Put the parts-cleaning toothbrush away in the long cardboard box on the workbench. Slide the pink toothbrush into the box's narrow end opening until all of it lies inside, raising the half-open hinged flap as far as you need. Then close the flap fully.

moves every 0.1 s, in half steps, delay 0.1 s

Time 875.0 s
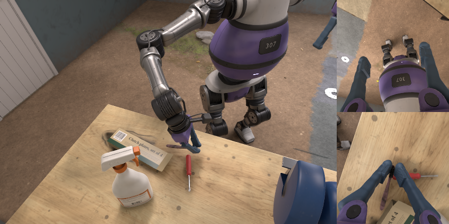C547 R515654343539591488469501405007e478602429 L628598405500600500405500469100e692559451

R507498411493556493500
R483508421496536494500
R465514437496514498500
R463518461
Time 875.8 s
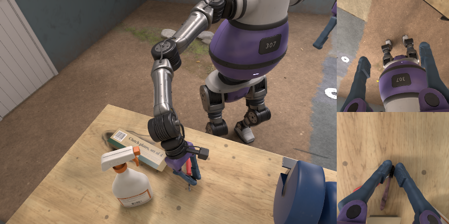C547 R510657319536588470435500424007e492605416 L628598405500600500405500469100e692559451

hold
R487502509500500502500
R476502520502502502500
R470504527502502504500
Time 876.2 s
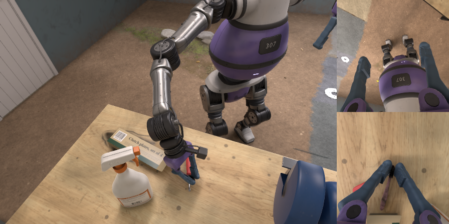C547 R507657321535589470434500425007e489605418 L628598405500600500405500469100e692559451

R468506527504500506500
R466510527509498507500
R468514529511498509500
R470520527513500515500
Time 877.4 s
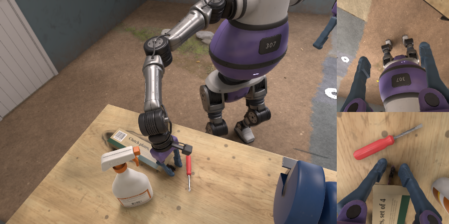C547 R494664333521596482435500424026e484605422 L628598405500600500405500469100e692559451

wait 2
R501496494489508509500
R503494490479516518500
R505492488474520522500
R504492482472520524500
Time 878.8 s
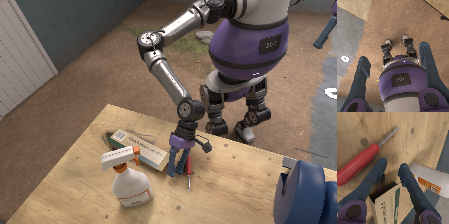C547 R493661328464569437445430454026e476604432 L628598405500600500405500469100e692559451

R493496511486500529500
R497496506492500519500
R497500506493500515500
R497500506493502513500
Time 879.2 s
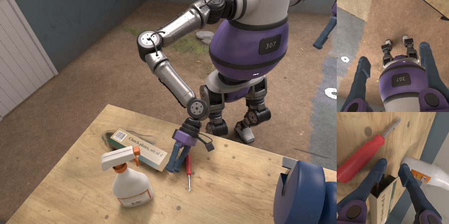C547 R491660330453554431461417461026e476604432 L628598405500600500405500469100e692559451

R500500504495500512500e505480490
R499500506495500512500e510460479
R495502508495504512500e516450473
R489500511495506512500e520450470
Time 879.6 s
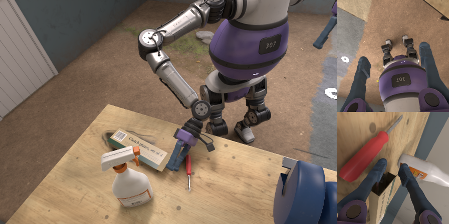C547 R491660332447546429469411466025e478597428 L628598405500600500405500469100e692559451

R485500513495508512500e518458474
R483498515495508508500e517470483 Le500502500
R481498516498512502500e504488496
R481500518500514496500e495500506
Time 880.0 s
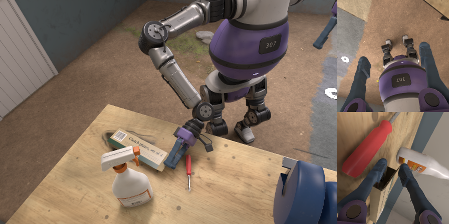C547 R488659334440539430474408471026e481591424 L628598405500600500405500469100e692559451

R479502518501510494500e485504515
R485500513501506492500e483506517
R491500509
hold
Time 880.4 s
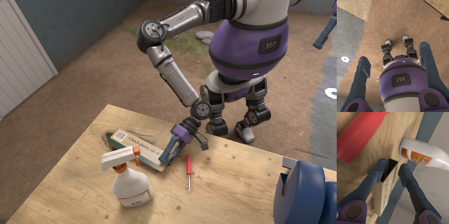C547 R484659338437542434467409473026e478592427 L628598405500600500405500469100e692559451

hold
hold
hold
R515498489502494498500
R530494479506486496500
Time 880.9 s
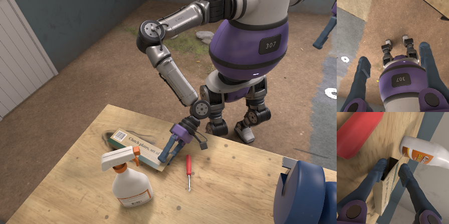C547 R485659338438543434467410472026e478592427 L628598405500600500405500469100e692559451

R536484477506482496500
R532474479505480494500
R517468485506486496500e485500517
R501468492
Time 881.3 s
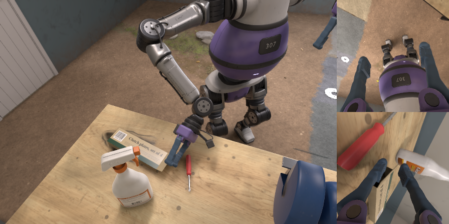C547 R492654333449548429468412464026e477591429 L628598405500600500405500469100e692559451

R488476501500498500500
R480484506
R484492505
R494498503
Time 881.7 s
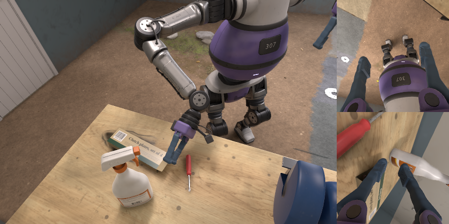C547 R489650333450548428468413463026e474591433 L628598405500600500405500469100e692559451

hold
hold
R496502502497504488500
R492504505492508477500
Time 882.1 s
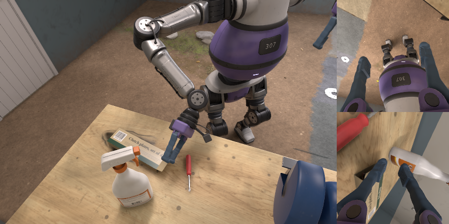C547 R489650333450549428467413464026e474591433 L628598405500600500405500469100e692559451

R490506505489508471500
R490506505487508469500
R488508505487510469500
R490508505489510469500
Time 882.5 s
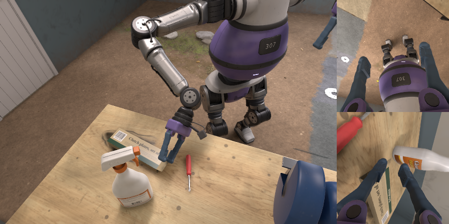C547 R487651334457553427446420474026e471592437 L628598405500600500405500469100e692559451

R490508505489510469500
R492510505489510469500
R492512505487510467500
R492510503487510467500
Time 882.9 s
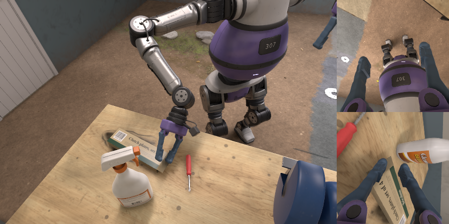C547 R484654335466556425424437487026e468593443 L628598405500600500405500469100e692559451

R492510505489510469500
R494512504489510469500
R494512504487510469500
R494510504487508469500
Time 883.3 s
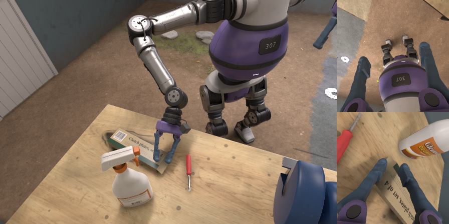C547 R483656336474557422410457499026e466594446 L628598405500600500405500469100e692559451

R492510505489508471500
R492510505492508477500
R498508502501504494500
R500506500509500513500
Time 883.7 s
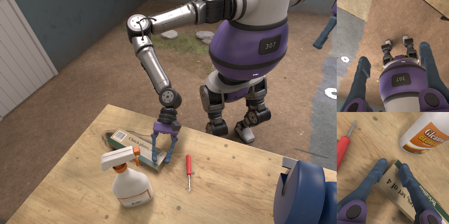C547 R482658337478557420404471505026e465595449 L628598405500600500405500469100e692559451

R500508500514500521500
R500508500514500523500
R500508498514500523500
R500508498514500521500
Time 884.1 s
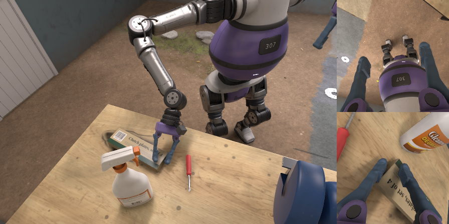C547 R482658337470559425410457502026e467594445 L628598405500600500405500469100e692559451

R500508500514500519500e512492475
R498508500514500519500e512492475
Re507496485
R498504500502500504500
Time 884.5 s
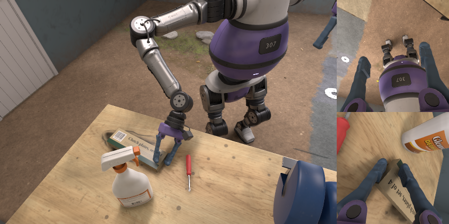C547 R482659337461561431417445498026e469593440 L628598405500600500405500469100e692559450

hold
hold
R504492498502500500540
R510476495502500500540
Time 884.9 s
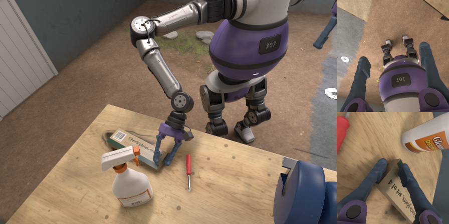C547 R482659337461562432417444497026e470593439 L628598405500600500405500469100e692559451

R520454502500500500540
R528442520500500500540
R531438537500500500540
R532444549500500500534
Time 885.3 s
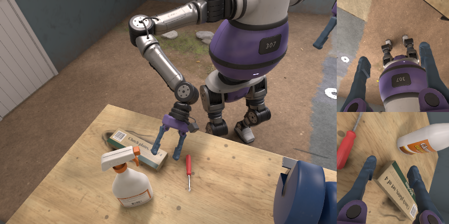C547 R488647341461562432417444497067e468592443 L628598405500600500405500469100e692559451

R526460544
R517476531
R507490515
hold
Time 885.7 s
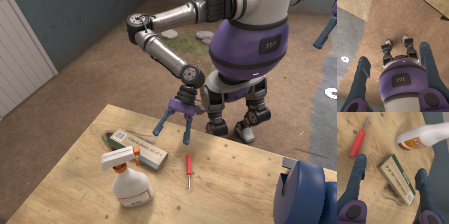C547 R492641348461562432417444497100e466593448 L628598405500600500405500469100e692559451

hold
hold
hold
hold
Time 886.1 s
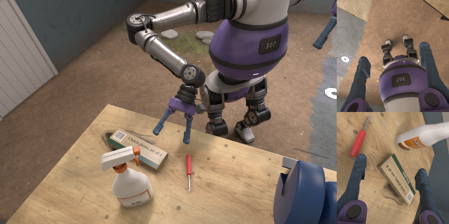C547 R492641348461562432417444497100e465593448 L628598405500600500405500469100e692559451

hold
hold
hold
hold
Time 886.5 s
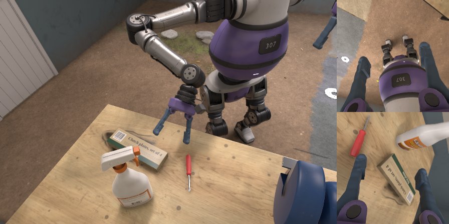C547 R492641348461562432417444497100e465593448 L628598405500600500405500469100e692559451

done
